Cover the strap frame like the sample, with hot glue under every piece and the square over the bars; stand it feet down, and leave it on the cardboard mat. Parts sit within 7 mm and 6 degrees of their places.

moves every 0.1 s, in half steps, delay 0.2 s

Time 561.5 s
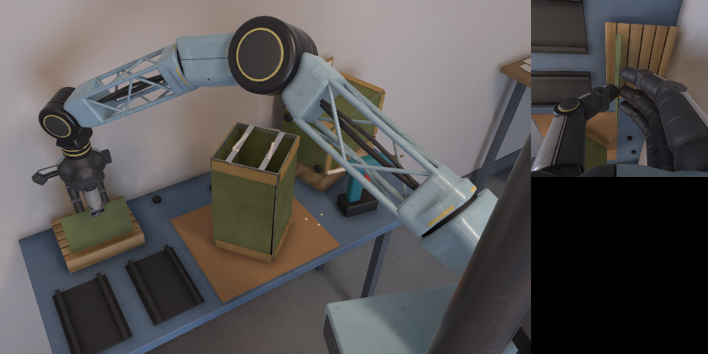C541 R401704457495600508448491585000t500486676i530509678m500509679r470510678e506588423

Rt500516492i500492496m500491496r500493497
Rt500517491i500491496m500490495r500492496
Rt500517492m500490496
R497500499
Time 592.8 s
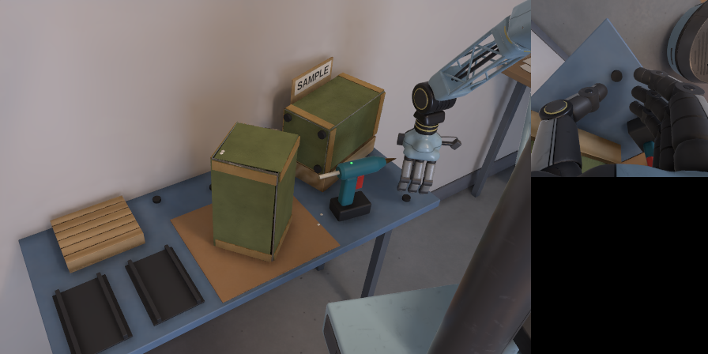C541 R611727513501600498483499402037t500469676i530529678m500529678r470529678e633570442

hold
hold
R506532504498500501500
R510564507496500502500
R509570505
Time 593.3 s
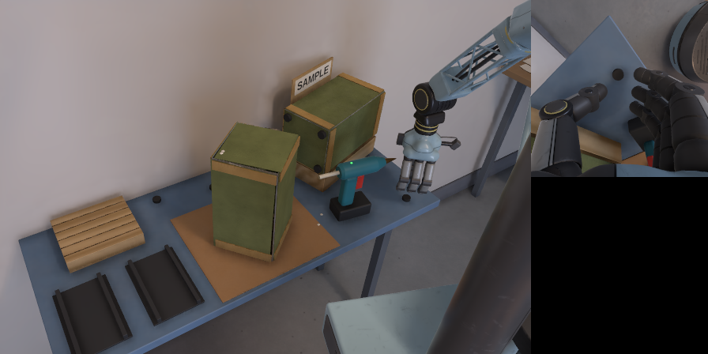C541 R611727514500600499483499402037t500469676i530529678m500529678r470529678e634571443

R503552501t500501500i500498500m500499500r500499500
R499532498t500502500i500499500
R500520500t500505499i500497500m500498500r500497500
R500508500t500501500i500499500m500500501r500499500
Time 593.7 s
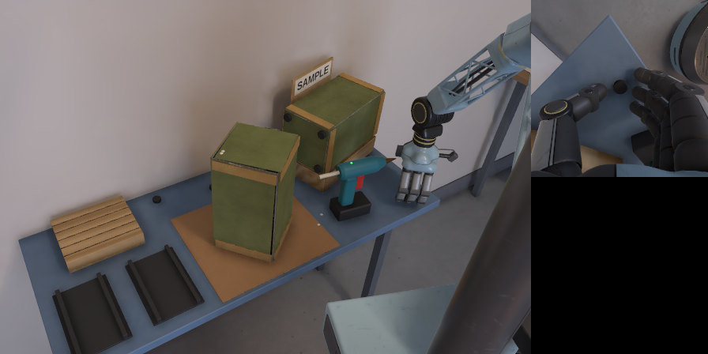C541 R613740514499600497483497402037t500469676i530528678m500529678r470529678e635581448

Rm500499500
hold
Rt500499501
Rt500500501i500499500m500498500r500499500
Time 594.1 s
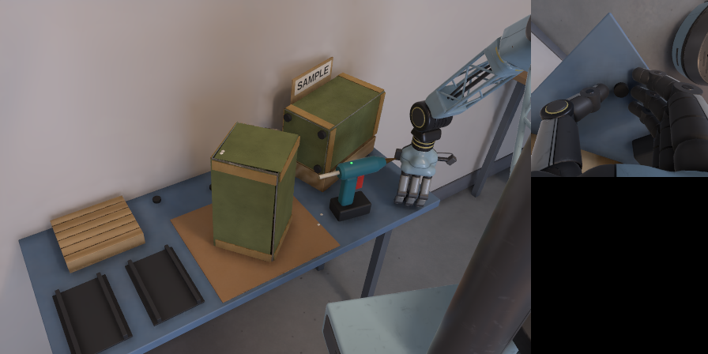C541 R613741515500600499483499402033t500471675i530527678m500528678r470527678e634581448

Rt500501500m500499500
Rt500504499i500497499m500497499r500497499
Rt500506498i500496499m500496499r500496499
Rt500507498
hold
Rt500504500i500498500m500498500r500498500
R499504498t500503500i500498500r500498500
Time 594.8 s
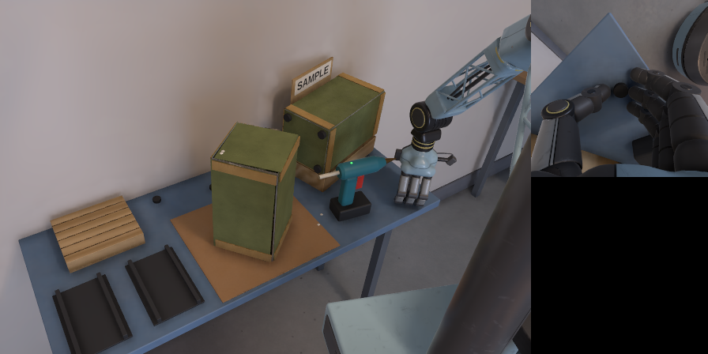C541 R613742515500600499483499402025t500476674i530523677m500524677r470523677e634581448

Ri500498500m500498500r500498500
Rt500503500i500498500m500497500r500498500
Ri500498500r500498500
hold
Rt500503500i500498500m500497500r500498500
R499500498
R499482498m500496499r500498500
R501456497t500504499i500498500m500495499
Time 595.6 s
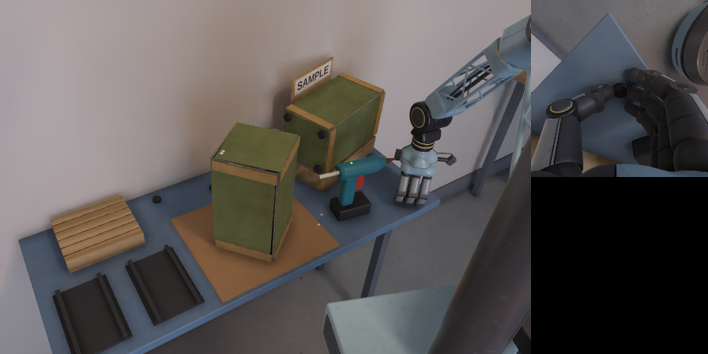C541 R613742515499600498483498402020t500479674i530519677m500522678r470519677e635581448

R502430495r500498500
R502416486t500503499r500499500
R503412453t500502500
R499412419501500497500t500503500
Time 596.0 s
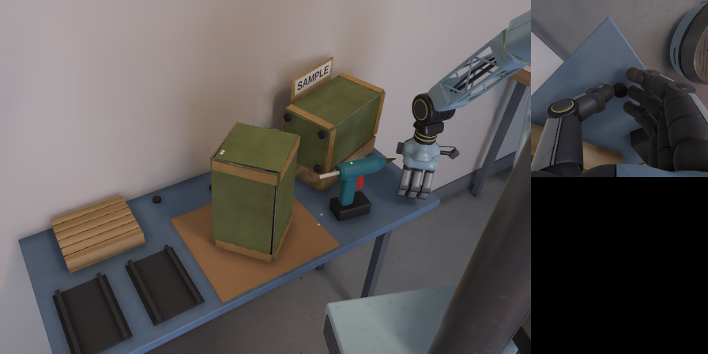C541 R613733514499600498483498402019t500480674i530518677m500522678r470518677e635575445

R477416401507496490500t500504499e483398424
R451422397511490482500r500499500e470402424
R443436418517486475500t500505498i500499500m500494499r500498500e440414439
R448450449521484469500e413432463
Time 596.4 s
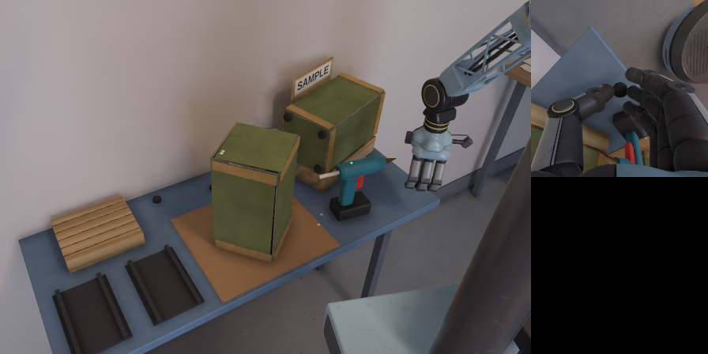C541 R611715499503600501484501401019t500480675i530517677m500522678r470517677e634555431

R450458468520482467500e408450476
R452460471520482467500i500499500m500493498e418462480
R438448471520480467500t500505499i500499500e418464478
R416430470519478465500e408462471
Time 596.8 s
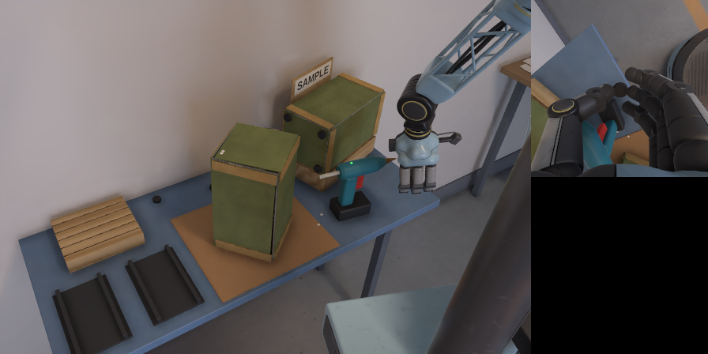C541 R601703486523596517497518402018t500480675i530516677m500522679r470516677e617539420

R399418471515478465500e405464464
R382408472504480474500i500499500m500492498r500499500e421466457
R371404477491484484500t500505498e442468454
R368408481481492497500i500499500e467476462
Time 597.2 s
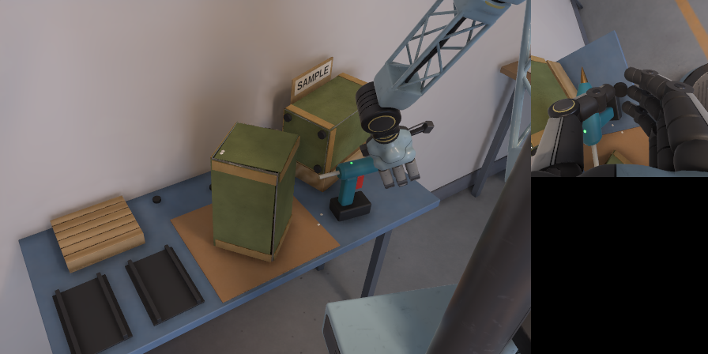C541 R584688480541584535519530407018t500481675i530515677m500522679r470515677e599531413

R368418485473496508500t500506498e489488476
R366426490465500520500i500499500e504500498
R358432492460502529500e512512521
R347440492458504534500e514528546
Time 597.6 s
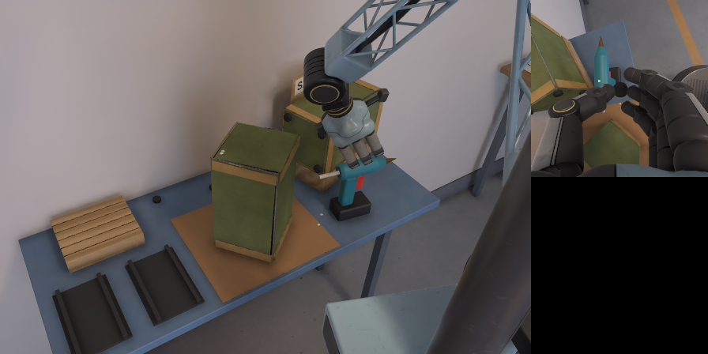C541 R557668475541586530528519406018t500481675i530515677m500522679r470515677e591525405

R338448492458504539500e511544568
R336462493463506539500e500552579
R336478491471506537500e486556581
R344496489481504531500
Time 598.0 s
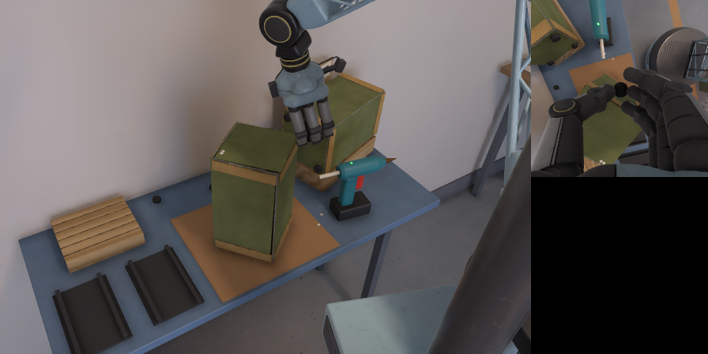C541 R520654472518598500523496403018t500481675i530514677m500522679r470514677e592533417

R361512488493500523500
R387524488506498513500
R414530489515498504500
R445524490515498500500
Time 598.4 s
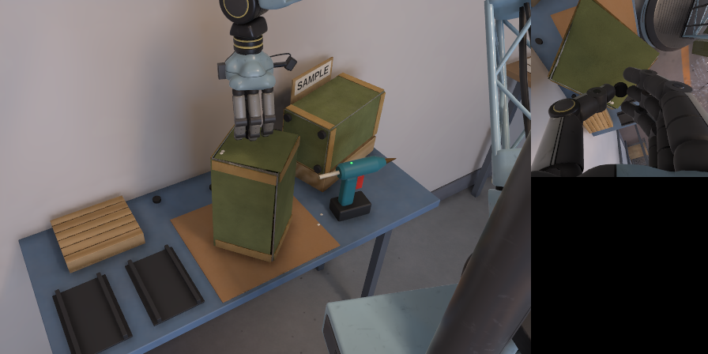C541 R492654469502599489523489403018t500481675i530514677m500522679r470514677e585540426

R476512495
hold
Rt500503499i500501500
Rt500501500i500502501m500493498r500501501
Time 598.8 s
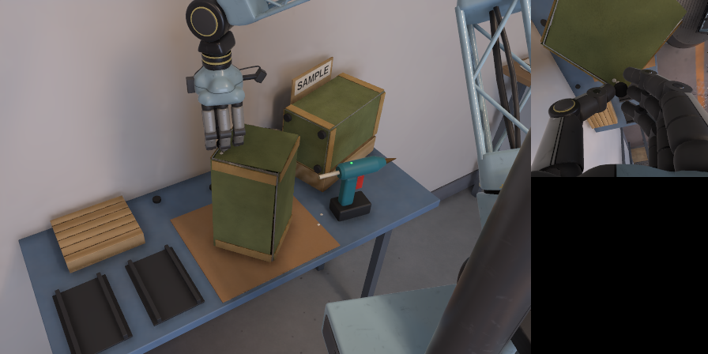C541 R479658467502600498524497403018t500481675i530514677m500522679r470514677e575542427

hold
R500504500
R499526498m500494498
R497544497
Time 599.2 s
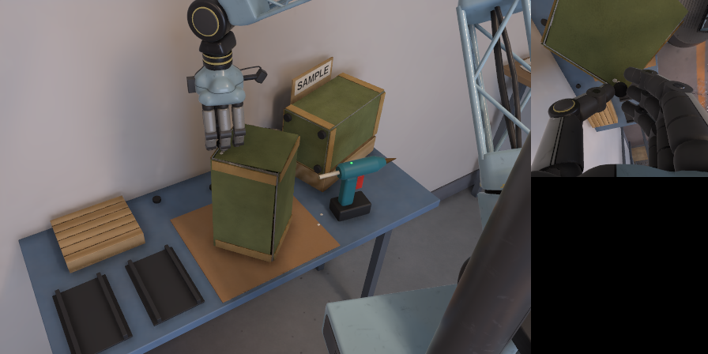C541 R479658468501600498524497403018t500480675i530515677m500522679r470515678e575542427

R497536499
R500516500t500502499m500496499
Rt500501500m500499500
Rt500499500m500501500
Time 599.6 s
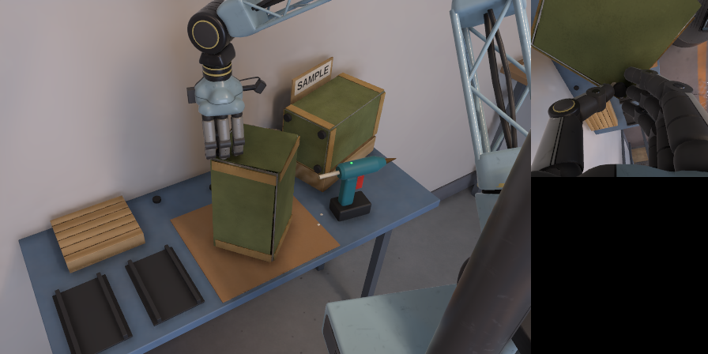C541 R479665467501600497524497403018t500480676i530515678m500521678r470516678e574544429

Ri500501500r500501500
Rt500499500i500502500m500502501r500502500
Rt500498500i500502500m500502501
Rt500496500i500504500m500505501r500504500
Rt500492500i500508500m500508500r500508500
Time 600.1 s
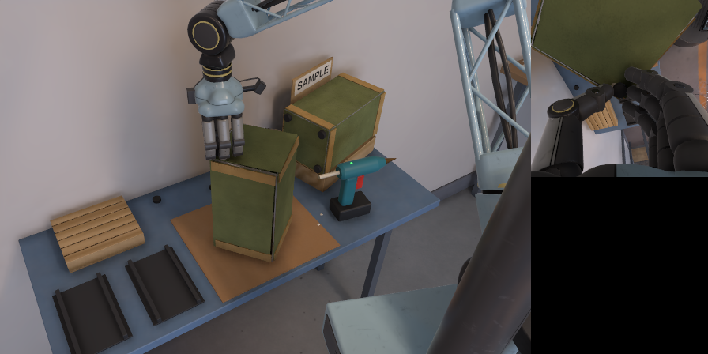C541 R479665467501600498524497403020t500479676i530517678m500522678r470517678e574544429

Rt500492500m500508500
Rt500492500m500507500
Rm500505501r500503500
Rt500495501m500504501
